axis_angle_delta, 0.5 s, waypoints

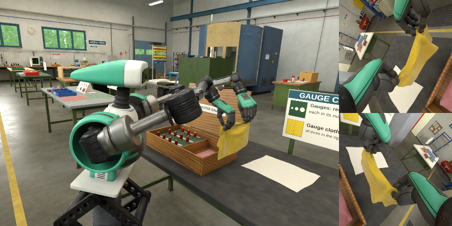R 496 135 274, 0 1 -100, 97 -25 0, 0, tips 17 46 122, 22 58 126, 4 54 125, -12 49 122, -27 52 109. L 617 263 277, 15 14 -98, -33 94 9, 0, tips 16 -46 122, 18 -58 126, 3 -53 125, -13 -48 121, -27 -50 110. Base. Camera 328 -824 573, -9 96 -25, 99 10 3

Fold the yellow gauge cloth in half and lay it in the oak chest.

right position: 0.0 0.1 -0.1; rotation: -0.97 -0.16 -0.17 0.1; thumb: 0.2 1.8 -0.9; index: -0.1 -1.7 -0.7; middle: 0.0 -0.6 -0.3; ring: 0.0 0.0 0.0; little: 0.0 0.0 0.0
left position: 0.0 0.2 -0.1; rotation: 0.10 -0.93 0.35 0.1; thumb: 0.3 -2.0 -1.0; index: 0.2 1.9 -0.8; middle: 0.1 0.7 -0.4; ring: 0.0 0.0 0.0; little: 0.0 0.0 0.0
base: -7.3 8.3 0.0
